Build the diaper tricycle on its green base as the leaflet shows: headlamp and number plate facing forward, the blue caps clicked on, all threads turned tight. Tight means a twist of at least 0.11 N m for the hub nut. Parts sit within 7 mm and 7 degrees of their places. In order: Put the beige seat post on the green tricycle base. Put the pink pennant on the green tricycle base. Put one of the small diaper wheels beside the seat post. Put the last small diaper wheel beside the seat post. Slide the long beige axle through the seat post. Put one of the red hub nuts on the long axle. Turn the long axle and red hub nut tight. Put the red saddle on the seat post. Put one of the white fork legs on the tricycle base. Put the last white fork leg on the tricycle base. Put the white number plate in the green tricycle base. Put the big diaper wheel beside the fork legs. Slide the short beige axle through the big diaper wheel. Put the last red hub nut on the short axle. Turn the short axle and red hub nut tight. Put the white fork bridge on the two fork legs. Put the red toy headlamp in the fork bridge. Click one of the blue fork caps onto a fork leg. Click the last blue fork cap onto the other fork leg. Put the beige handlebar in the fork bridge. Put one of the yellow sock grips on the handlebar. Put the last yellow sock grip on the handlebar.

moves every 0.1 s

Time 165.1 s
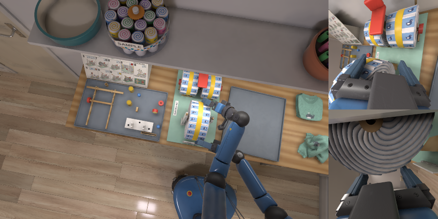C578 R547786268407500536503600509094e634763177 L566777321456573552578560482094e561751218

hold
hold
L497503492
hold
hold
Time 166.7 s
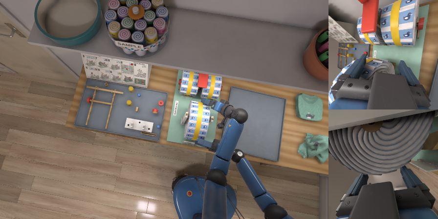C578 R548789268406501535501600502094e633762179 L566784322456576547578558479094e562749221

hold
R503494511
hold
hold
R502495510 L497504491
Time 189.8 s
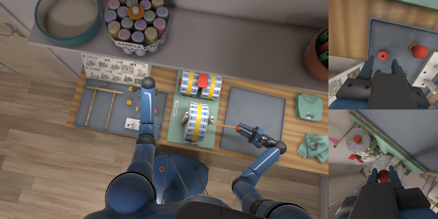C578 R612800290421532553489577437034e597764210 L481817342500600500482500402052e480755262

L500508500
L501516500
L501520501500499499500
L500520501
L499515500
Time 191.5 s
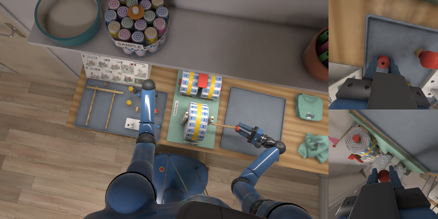C578 R610800290421532553489577437034e596764209 L481826342501600500483500402034e480755263

R488499502 L507483503499501494500
R487499502 L518481501498502483500
R485500502 L529480496498502472500
R480499503 L532478482497503466500
R475499504 L530474467496503464500
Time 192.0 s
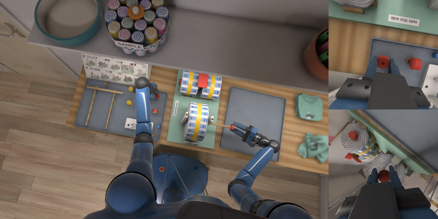C578 R602800292421532553489577437034e591765206 L493816340537593496480504402034e476755262

R469499504 L528471456495503463500
R465499505 L528469450494503463500
R464499506 L529469448492503463500
R466500506 L529471450490502464500
R471500505 L530476455489500464500
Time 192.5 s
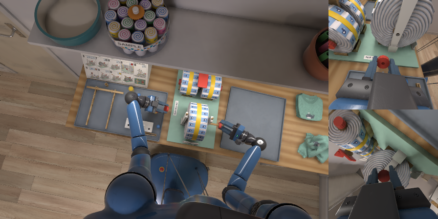C578 R583800295422532553489577437034e585765199 L508800314586549485480506402034e474762245

R476500504 L531482462489499465500
R482500503 L529493474490499471500
R486500502 L526503487492499478500
R487499503 L521506495496499486500
R488499503 L515506499498500494500
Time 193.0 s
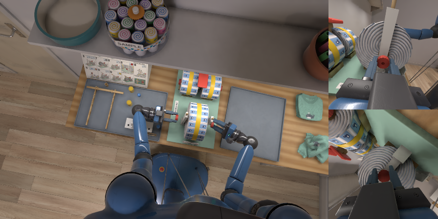C578 R573800296422532553489577437034e583765196 L523797303599501483483500401034e476763241

R490500501 L508504500499500498500
R493500501 L503501499
R496499500
hold
hold
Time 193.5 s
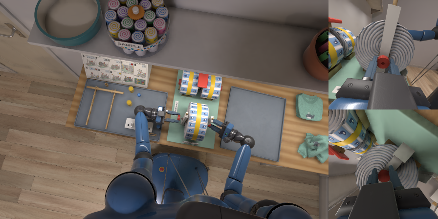C578 R570800297421532553489577437034e583765195 L525798302599499483483500401034e476763241

hold
R500500500
hold
hold
L501500499
L502501498500501499500
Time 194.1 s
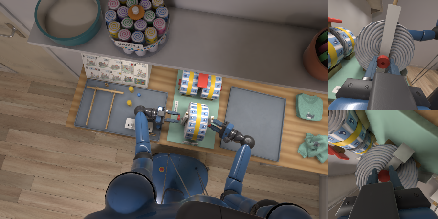C578 R570800297421532553489577437034e583765195 L525798302599500483483500401034e477763241

L504501498
L505500499
L506499499
L507499498
L505500498
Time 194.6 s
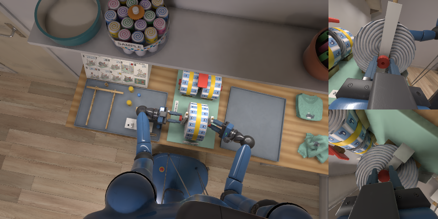C578 R570800297421532553489577437034e583765195 L528798302598499482482500402034e477763241

L503500499
hold
hold
hold
R499501499490500502500 L502500499501500500500
R498501498480500504500 L502500499502500500500
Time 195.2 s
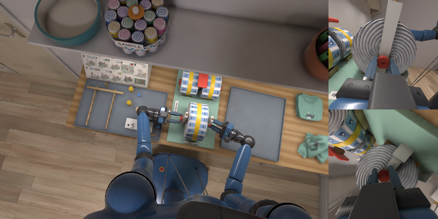C578 R570800297421534551488573433034e583765196 L529798301598499482482500402034e477763240

R498502498471500506500 L502500499503500499500
R497502497464500507500 L501500500504500499500
R497502496460500508500 L501500500504500499500
R498501495459500508500 L502500500505500499500
R498500495458500508500 L502499499505500499500
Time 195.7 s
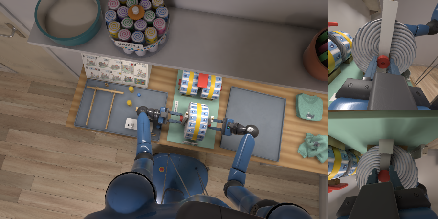C578 R570801295416549523483515403034e588765208 L529798301598498483483508402034e477763240

R498499494459500508500 L501499499504500500500
R498499495464500507500 L501500499504500500500
R498498496472500505512 L501500500503500499512
R498498498484500503500
R498499499494500501500 L501500500501500500500
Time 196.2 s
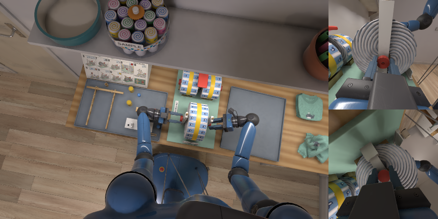C578 R569801293411545495484459410034e593762222 L529798301598498483483513402034e477763240

hold
L500499499
hold
R500500500503500500500
R501501502514500499500 L500501500497500502500
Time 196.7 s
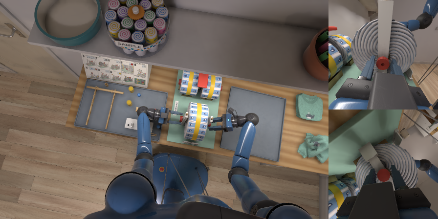C578 R569801293411545495484459410046e593762222 L529798301598499483483514402046e478763240

R501501503528501499500 L500503500495500505500
R500501504540501498500 L499503500493500507500
R500500505547500498500 L499503499492500508500
R500498505548499498500 L499503499491500508500
R500497505547499497500 L499503499491500508500
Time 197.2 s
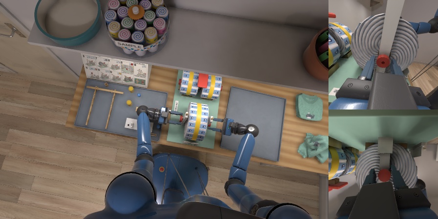C578 R569801295412539528484530406046e588765207 L529800301598509482482498402046e478764238

R500497505546498497500 L499503500492500507500
R501497505544496497500 L499502500492500507500
R501496504543496496500 L500502499492501507500
R500495502543496495500 L500501499492501507500
R499495501543495494500 L499501499492501507500
